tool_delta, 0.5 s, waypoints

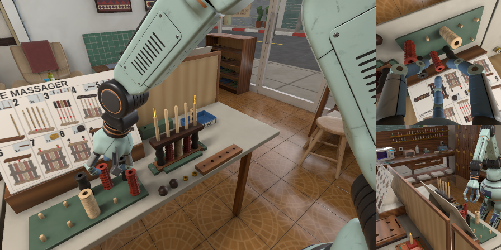R -233 374 395, -41 90 15, -89 -43 14, 41, tips 0 -29 147, 24 14 146, -25 15 147. Base. Camera 1360, -1 53 85, 100 2 0

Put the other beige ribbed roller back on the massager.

R556544530547515470499t500501500i499500500m501499500 B499500500
